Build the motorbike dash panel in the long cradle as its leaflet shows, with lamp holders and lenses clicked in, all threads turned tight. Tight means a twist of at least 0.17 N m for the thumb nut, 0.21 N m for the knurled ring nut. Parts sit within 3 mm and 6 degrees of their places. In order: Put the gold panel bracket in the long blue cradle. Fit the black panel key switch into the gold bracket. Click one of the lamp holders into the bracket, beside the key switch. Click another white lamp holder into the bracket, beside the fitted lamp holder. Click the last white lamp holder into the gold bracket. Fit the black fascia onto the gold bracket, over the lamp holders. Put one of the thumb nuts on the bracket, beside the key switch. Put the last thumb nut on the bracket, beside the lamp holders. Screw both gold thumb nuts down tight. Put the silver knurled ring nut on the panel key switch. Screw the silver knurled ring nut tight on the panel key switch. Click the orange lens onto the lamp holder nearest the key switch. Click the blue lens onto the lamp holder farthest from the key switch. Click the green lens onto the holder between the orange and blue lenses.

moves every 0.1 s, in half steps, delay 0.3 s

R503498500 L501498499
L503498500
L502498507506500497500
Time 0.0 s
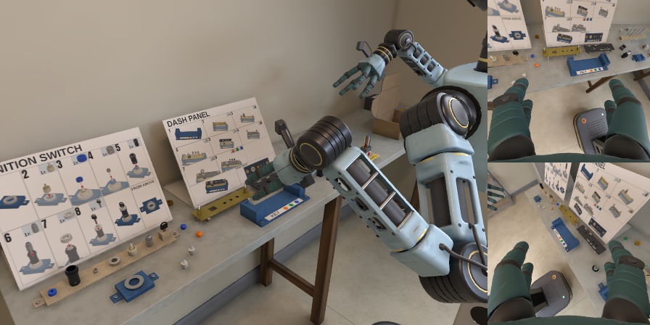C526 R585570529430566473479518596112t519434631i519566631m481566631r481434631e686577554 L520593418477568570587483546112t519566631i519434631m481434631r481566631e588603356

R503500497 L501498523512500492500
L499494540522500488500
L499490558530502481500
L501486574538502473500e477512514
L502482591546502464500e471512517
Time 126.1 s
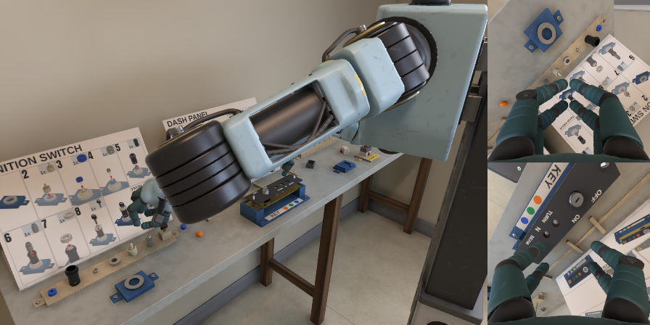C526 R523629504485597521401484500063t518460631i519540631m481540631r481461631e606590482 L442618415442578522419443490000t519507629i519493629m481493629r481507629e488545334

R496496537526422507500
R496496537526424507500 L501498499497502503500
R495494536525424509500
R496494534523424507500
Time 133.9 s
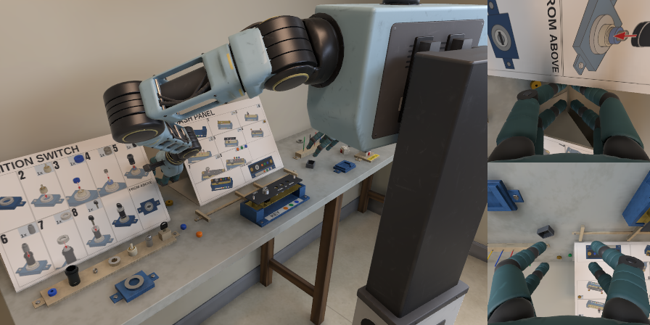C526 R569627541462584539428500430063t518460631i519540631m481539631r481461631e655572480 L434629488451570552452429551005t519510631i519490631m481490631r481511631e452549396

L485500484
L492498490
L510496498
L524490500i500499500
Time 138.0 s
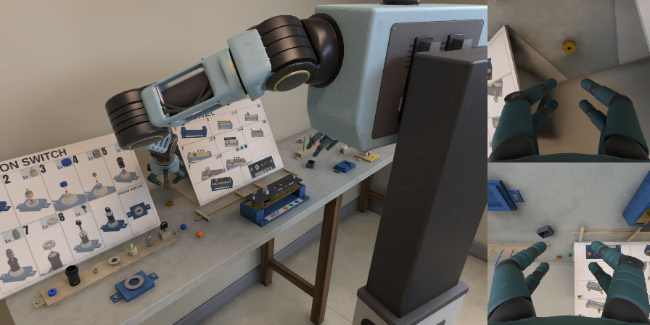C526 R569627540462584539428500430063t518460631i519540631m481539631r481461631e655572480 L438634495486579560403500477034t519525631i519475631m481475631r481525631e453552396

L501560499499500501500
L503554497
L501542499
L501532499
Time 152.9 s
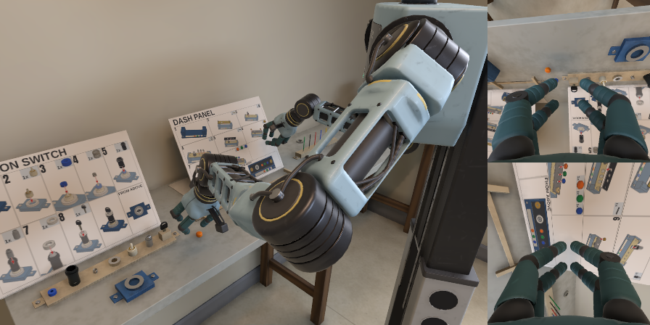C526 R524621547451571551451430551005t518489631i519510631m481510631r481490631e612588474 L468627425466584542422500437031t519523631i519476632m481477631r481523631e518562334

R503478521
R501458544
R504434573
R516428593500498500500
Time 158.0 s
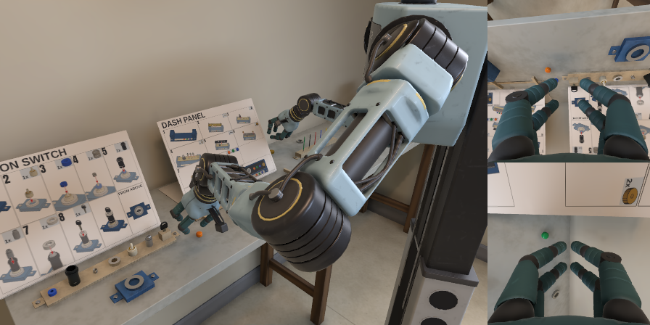C526 R531628579450571550450429550005t518489631i519511631m481510631r481490631e610589495 L468627425466584542422500437031t519523631i519476632m481477631r481523631e518562334

R501482520508486483500t500485500i500514500m500515500r500485500
R500484530514474467500
R499494534518464457500
R499502540520458448500
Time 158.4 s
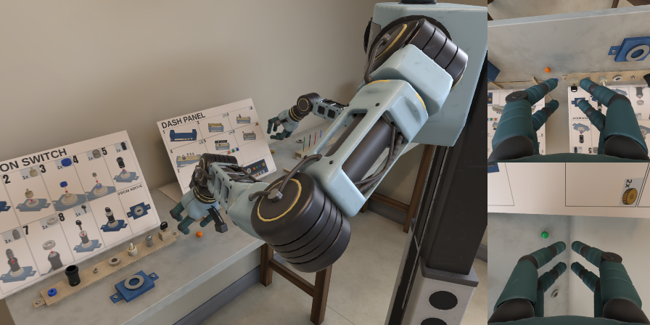C526 R531628580451571550448430548011t518486631i519513631m481513631r481487631e610589496 L468627425466584542422500437031t519523631i519476632m481477631r481523631e518562334

R498506544521456446500
R498508544523456445500
R498508544523458445500
R498508544523458445500
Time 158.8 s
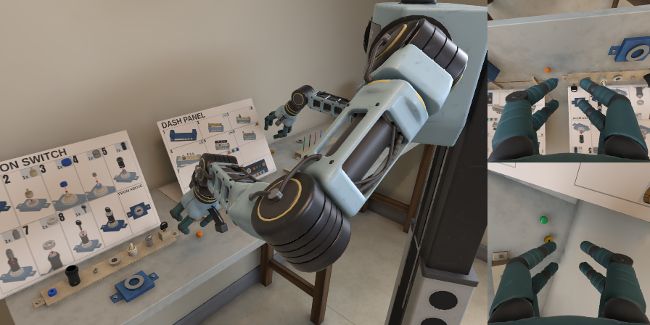C526 R530627586460578548423443528034t518475631i519525631m481525631r481475631e611585507 L468627425466584542422500437031t519523631i519476632m481477631r481523631e518562334

R497508543523456445500
R498508538521456446500
R500510533520458448500
R501518525515470462500
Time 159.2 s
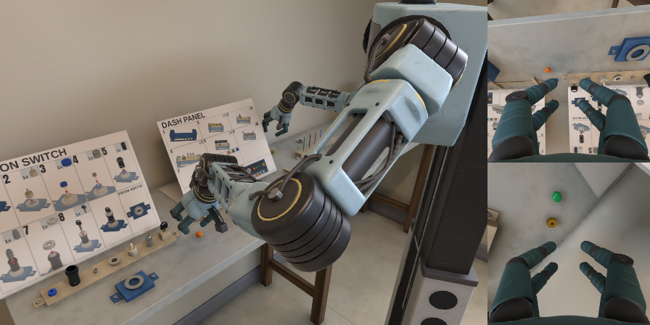C526 R530629594474582551405469500034t518475631i519525631m481525631r481475631e608580520 L468627425466584542422500437031t519523631i519476632m481477631r481523631e518562334

R501524520509484478500
R499522510
R500512503
R501504499
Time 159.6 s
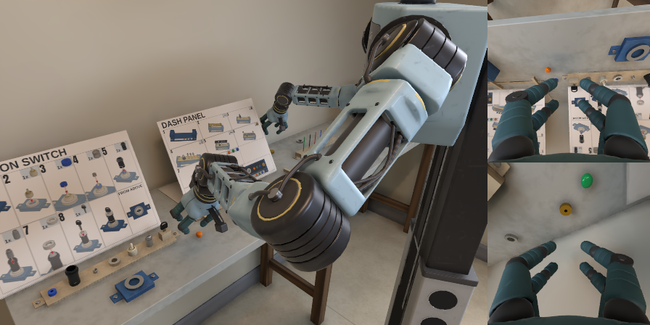C526 R530632600485582555403498476034t518475631i519525631m481525631r481475631e603574529 L468627425466584542422500437031t519523631i519476632m481477631r481523631e518562334

hold
hold
R503522497
R503546494
R504564493
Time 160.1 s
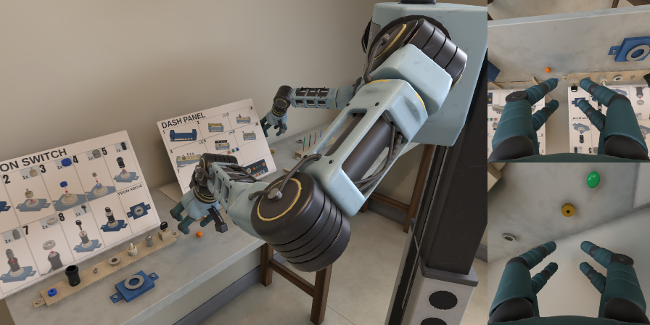C526 R529634601485582556403500475034t518475631i519525631m481525631r481475631e601574530 L468627425466584542422500437031t519523631i519476632m481477631r481523631e518562334

R501566493
R503560494
R501552496
R503542497
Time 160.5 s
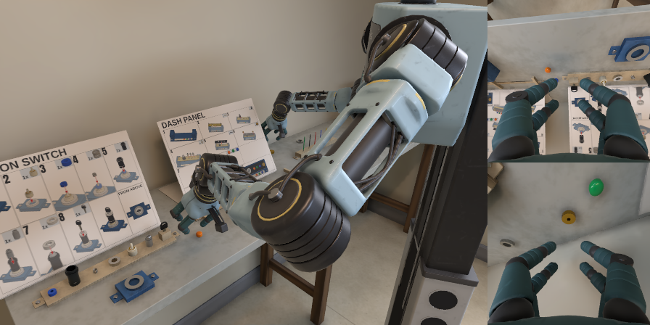C526 R530640601485582556403500475034t518475631i519525631m481525631r481475631e599576528 L468627425466584542422500437031t519523631i519476632m481477631r481523631e518562334

R503532497
R503518497
R501508499
hold
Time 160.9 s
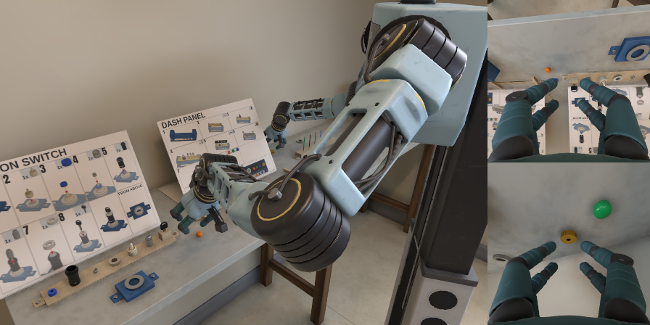C526 R530650600485582556403500475034t518475631i519525631m481525631r481475631e595578526 L468627425466584542422500437031t519523631i519476632m481477631r481523631e518562334

hold
hold
hold
hold
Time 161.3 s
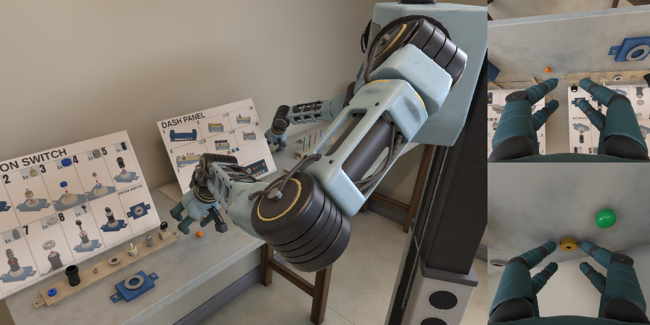C526 R530653600485582556403500475034t518475631i519525631m481525631r481475631e594578526 L468627425466584542422500437031t519523631i519476632m481477631r481523631e518562334

Rt500513500i500488500m500488500r500512500
hold
Rt500509500i500491500m500491500r500509500
Rt500502498i500495498m500496498r500504498
Rt500505496i500490495m500494496r500506496
Rt500508496i500486494m500491495r500509495
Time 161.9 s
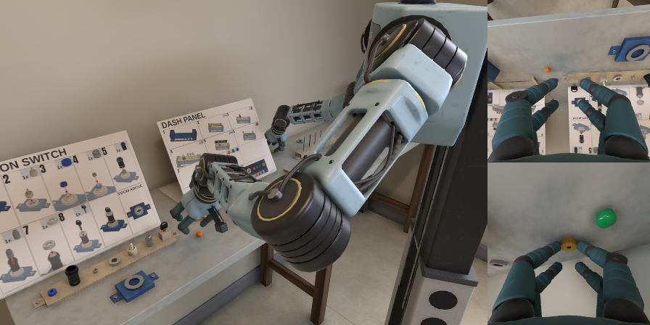C526 R530653600485582556403500475020t518482632i519519632m481518631r481482631e594578526 L468627425466584542422500437031t519523631i519476632m481477631r481523631e518562334

Ri500488495m500493497r500507497
Rt500509497i500487495m500494498r500506498
R503498497i500487496
hold
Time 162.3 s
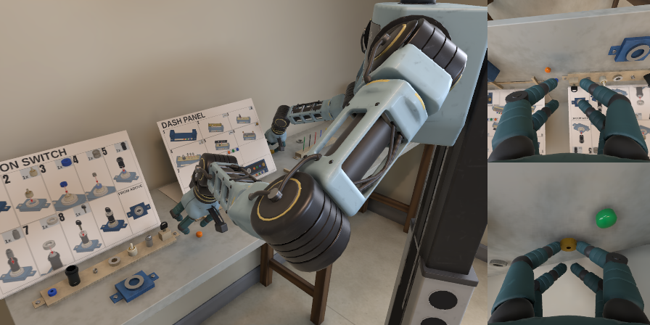C526 R530653600485582556403500475019t518483631i519517631m481509628r481491628e594578526 L468627425466584542422500437031t519523631i519476632m481477631r481523631e518562334

hold
hold
R504466493
R506432487500498500500
R513392474500492500500e573484509
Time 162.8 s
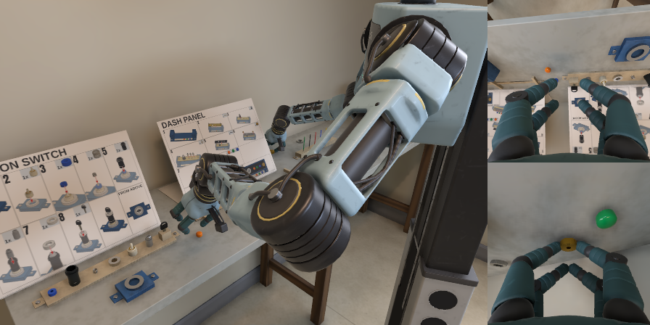C526 R530653600485582556403500475018t518483631i519517631m481507627r481493627e594578526 L468627425466584542422500437031t519523631i519476632m481477631r481523631e518562334

R518370462500484500500e587474511
R523354453500480500500e593464514
R523348448500478500500e586458515
R515350441500478500500e571458513
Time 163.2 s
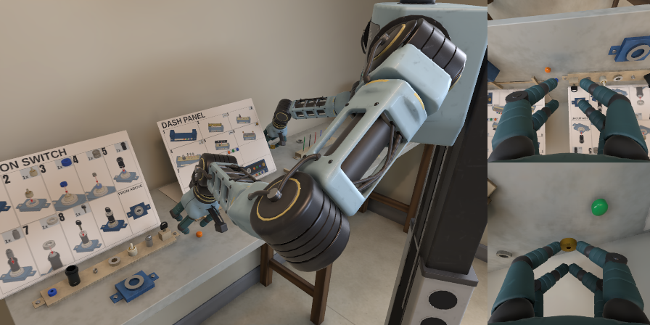C526 R531644598485582555403500474018t518483631i519517631m481507627r481493627e600577527 L468627425466584542422500437031t519523631i519476632m481477631r481523631e518562334

R505354432500476500500e553462510
R486364420500474500500
R467376408500470500500
R447394398501468499500
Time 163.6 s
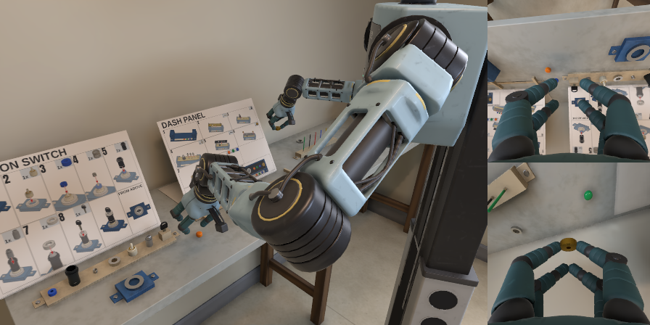C526 R534619590478582553407499463018t518483631i519517631m481507627r481493627e616570529 L468627425466584542422500437031t519523631i519476632m481477631r481523631e518562334

R432406390500468500500
R422416387500468500500
R419422384499468499500
R420430380499466499500
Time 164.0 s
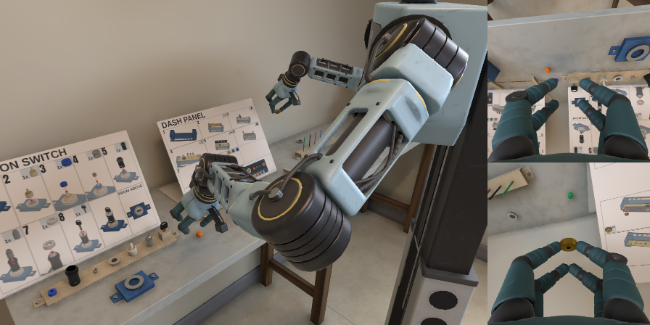C526 R529598575470582549415499448018t518483631i519517631m481507627r481493627e620566531 L468627425466584542422500437031t519523631i519476632m481477631r481523631e518562334

R425444374500464500500
R438476366499460501500
R452514359499458501500e452518497
R469552361499458501500e475532483
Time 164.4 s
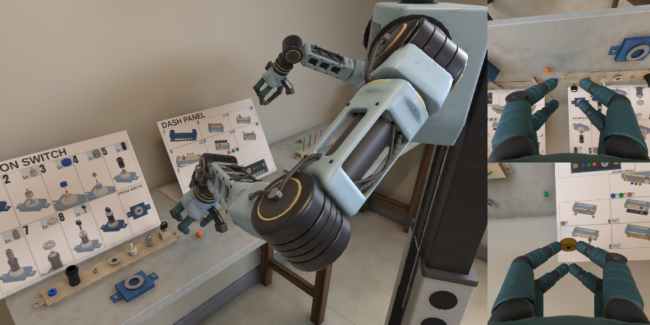C526 R515584556462582543425500433018t518483631i519517631m481507627r481493627e609562539 L468627425466584542422500437031t519523631i519476632m481477631r481523631e518562334

R483578366499458501500e492538474
R492594372499458501500
R493600373499458501500
R492602374497458500500
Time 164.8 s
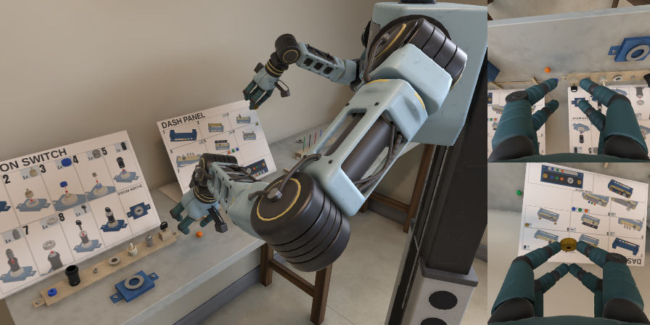C526 R506584533453582533442500418018t518483631i519517631m481507627r481493627e600563540 L468627425466584542422500437031t519523631i519476632m481477631r481523631e518562334

R485602376497458500500
R477596385497460500500
R469588397499464501500
R469570418499470501500
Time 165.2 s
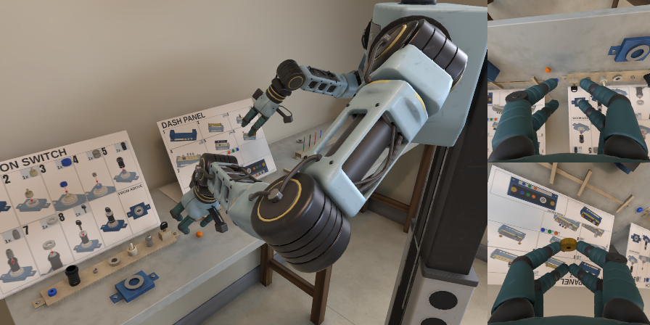C526 R504601512446582522463500407018t518483631i519517631m481507627r481493627e600570534 L468627425466584542422500437031t519523631i519476632m481477631r481523631e518562334

R476552440499478501500
R487530464500486500500
hold
hold
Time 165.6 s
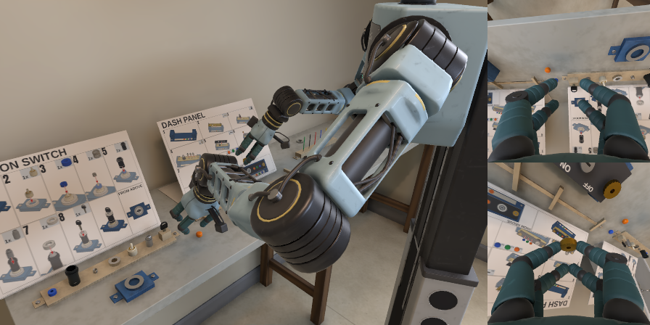C526 R499616494443582509483500401018t518483631i519517631m481507627r481493627e596577527 L468627425466584542422500437031t519523631i519476632m481477631r481523631e517562334

hold
hold
B500500499
Rt501508498i500486495 B499501492
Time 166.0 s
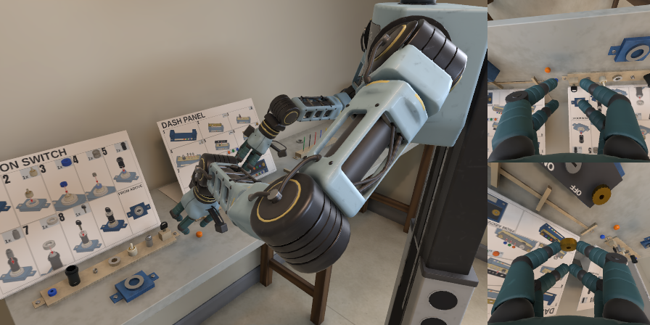C526 R497620489443582506489500401018t518483631i519517631m481507627r481493627e594579525 L468627425466584542422500437031t519523631i519476632m481477631r481523631e518562334

B497504479
B496507463
B494510449
B493512438
B492514430
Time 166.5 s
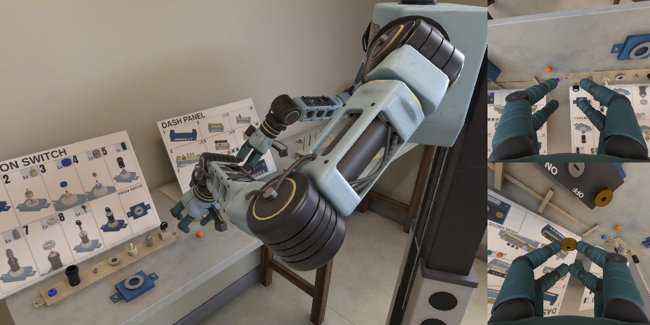C526 R498620490443582507488500401018t518483631i519517631m481507627r481493627e597579525 L468627427467584543421500438031t519523631i519476632m481477631r481523631e516562335

B492514425
B491514424
B492514427
B492513433
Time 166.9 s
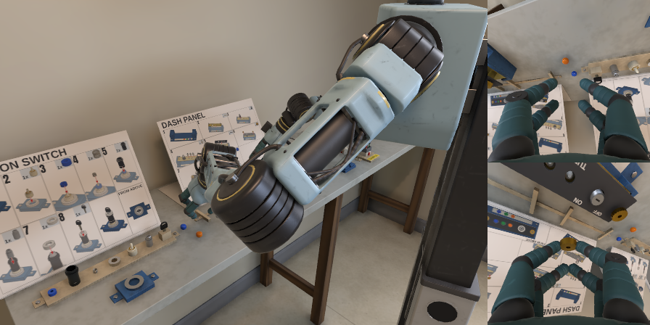C526 R513620501445582517470500405018t519482631i519517631m481507627r481493627e615579517 L472627443475584548411500454031t519523631i519476632m481477631r481523631e503562344

B493511442
B495509454
B497506468
B498503484
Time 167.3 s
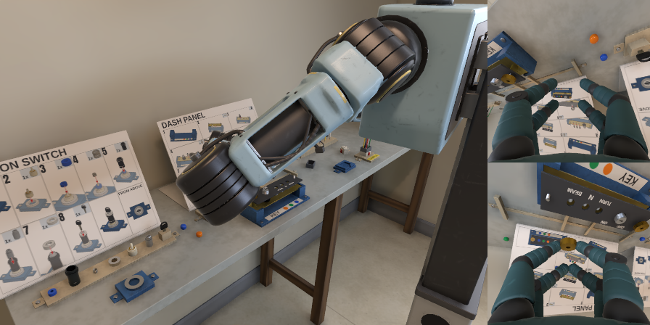C526 R530620508449582527453500412018t519482631i519517631m481507627r481493627e636579504 L480627459484584552404500471031t519523631i519476632m481477631r481523631e490562358

hold
hold
hold
hold
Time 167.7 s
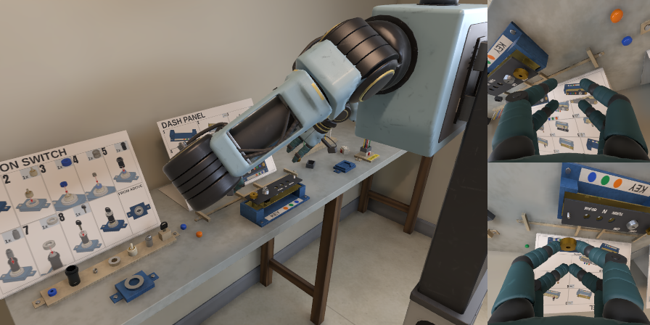C526 R542620512453582533442500418018t519482631i519517631m481507627r481493627e645579496 L486627469491584553401500483031t519523631i519476632m481477631r481523631e485562366

R499524499500502500500
R496550499500504500500
R496562499
R497554497
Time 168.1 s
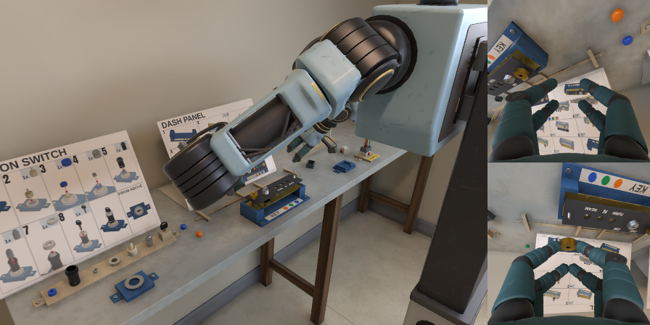C526 R542620512453582533443500418018t519482631i519517631m481507627r481493627e644579496 L486627469491584553401500483031t519523631i519476632m481477631r481523631e485562366

R501534499
R501518499t499509497i501487494
R501506499i501487494
R501502499500502500500i501487495
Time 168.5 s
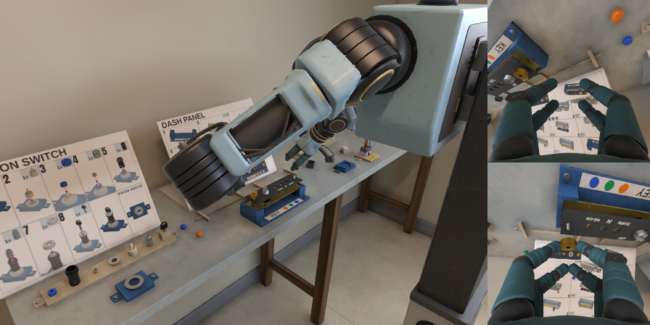C526 R541629512453582534441500419018t519482631i519517631m481507627r481493627e643581494 L486627469491584553402500483031t519523631i519476632m481477631r481523631e485562366

Rt500509497i501487495
Ri501487495
Ri501487495
Ri501487495
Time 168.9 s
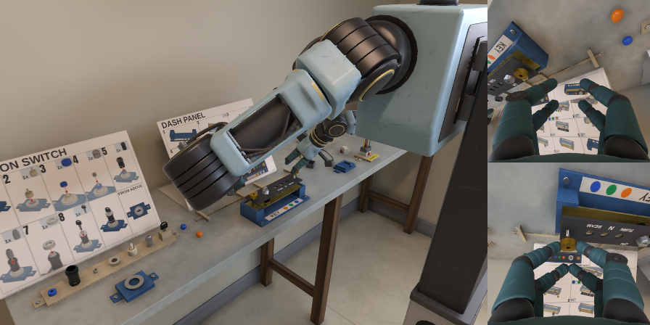C526 R541631512453582534441500419018t518482631i519517630m481507627r481493627e643581493 L486627469491584553401500483031t519523631i519476632m481477631r481523631e485562366

Ri501487495
Ri501487495
R503502500501500501500i501487495
R503508500i501487495
R503510500i501487495
R501508499501498501500i501487495
R501506499i501487495
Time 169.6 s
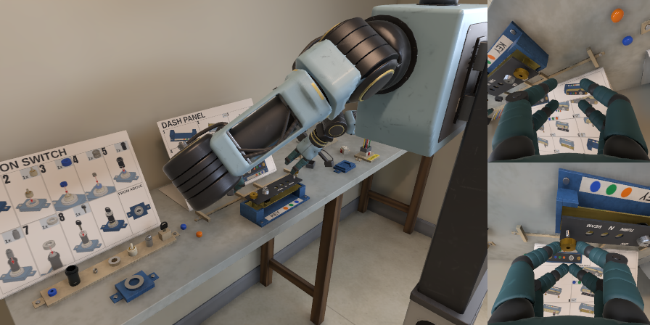C526 R541632512453582534440500420018t518482631i519517630m481507627r481493627e643581493 L486627469491584553401500483031t519523631i519476632m481477631r481523631e485562366

R501506499i501488495
R501506499i501488495
R501504499i501488496
Ri501487496
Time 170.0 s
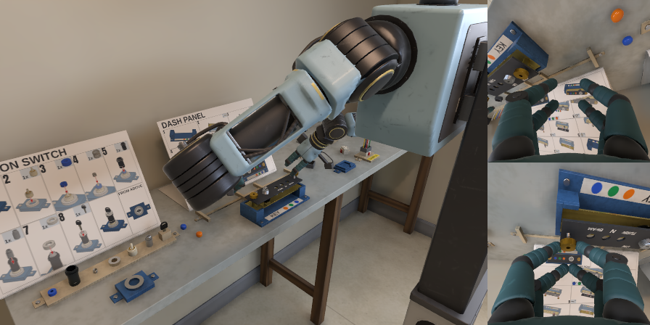C526 R541633512453581535441500419018t518482631i519517630m481507627r481493627e643581492 L486627469491584553401500483031t519523631i519476632m481477631r481523631e485562366

Ri501487496
R501500499i501487495
Ri501487495
Ri501487495
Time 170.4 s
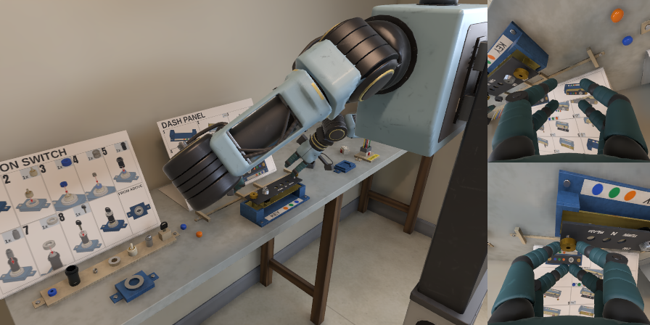C526 R541634512453581535441500419018t518482631i519517630m481507627r481493627e643581492 L486627469491584553401500483031t519523631i519476632m481477631r481523631e485562366

Ri501487495
Ri501487495
Ri501487495
Ri501487495
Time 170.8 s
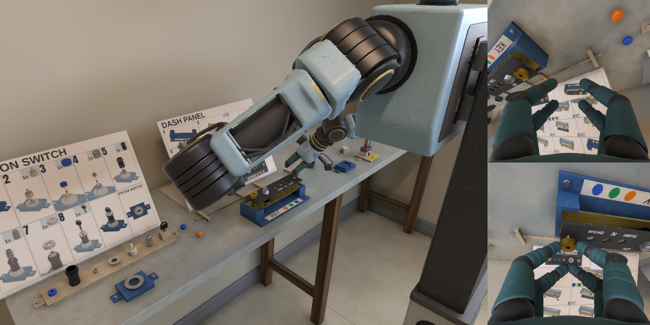C526 R541634512453581535441500419018t518482631i519517630m481507627r481493627e643581492 L486627469491584553401500483031t519523631i519476632m481477631r481523631e485562366

Ri501487495
R501500499i501487495
R501502499i501487495
R501504499i501487495
R503504500i501487495
Ri501487495
R501502499i501487495
Ri501487495
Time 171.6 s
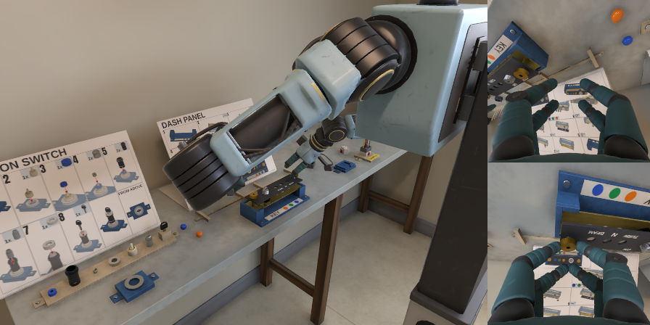C526 R541635512453581535441500419018t518482631i519517630m481507627r481493627e643581492 L486627469491584553401500483031t519523631i519476632m481477631r481523631e485562366

Ri501487495
Ri501488495
Ri501488495
Ri501488495
Rt500507498i501491497m500499500r500501500
Rt500502499i500497499
Rt500499500i500501500m500501500r500499500
R501498499t500497500i500503500m500503500r500497500
Rt500495500i500505500m500505500r500495500
Rt500494500i500507500m500511502r500489502
Rt500497500i500503501m500512503r500489503
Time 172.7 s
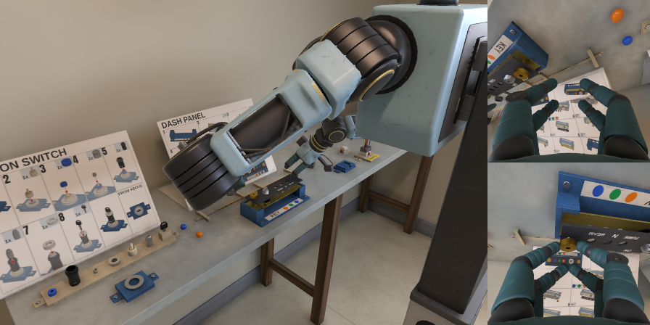C526 R541635512453581535441500419021t518481631i519518630m481507628r481492628e643581492 L486627469491584553401500483031t519523631i519476632m481477631r481523631e485562366

Rm500510503r500490503
R501494499t501501500i500500501m500507502
R501480499r500496501
R503466500
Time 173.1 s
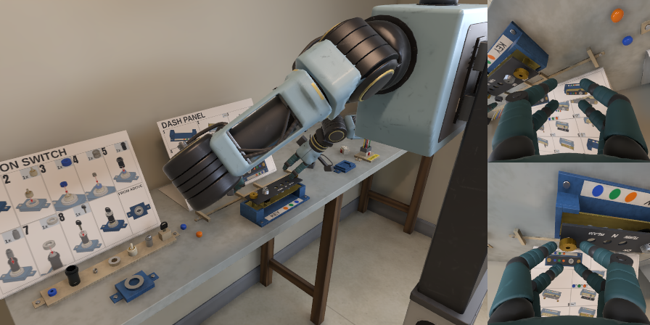C526 R541635512453581535441500419032t518476631i519523630m481516629r481484629e643581492 L486627469491584553401500483031t519523631i519476632m481477631r481523631e485562366

R503468500
Rm500501500r500499500
hold
hold
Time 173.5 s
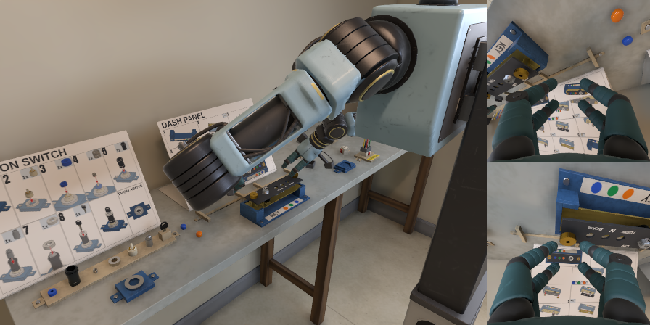C526 R541632512453581535441500419031t519477631i519523631m481522631r481478631e643581493 L486627469491584553401500483031t519523631i519476632m481477631r481523631e485562366

hold
R500494497500494494500t500499500i500501500m500501500r500498500 L510490501500488492500t500501500m500499500r500502500
R499490499499490489500 L517484502499474483500
R499486499499484483500m500501500r500499500 L521486503497448468500
R499488499497480479500 L520494505496426453500
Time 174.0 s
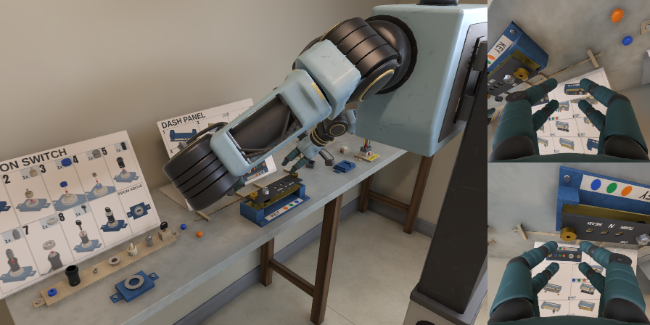C526 R541630512453581535441500419031t519477631i519523631m481523631r481477631e644581493 L486627469491584553402500483031t519523631i519476632m481477631r481523631e485562366

R494496497492462461500 L520500505494408444500
R491508498487442445500 L522502506493400442500
R489514498481426437500 L523504504491398444500
R490514496478424440500 L523506504492396447500
